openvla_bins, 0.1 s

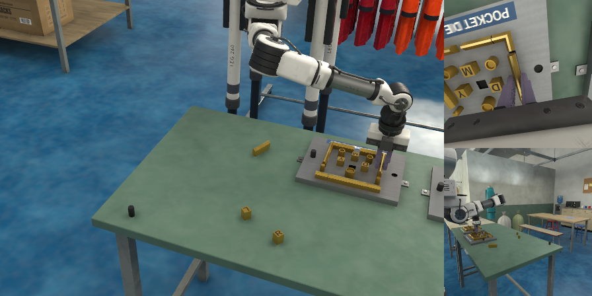R 466 48 1473, -1 82 58, 93 22 -30, 12. Base. Camera 927, 1 -82 -57

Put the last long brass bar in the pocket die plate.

128 128 129 128 128 128 0 128 128 128
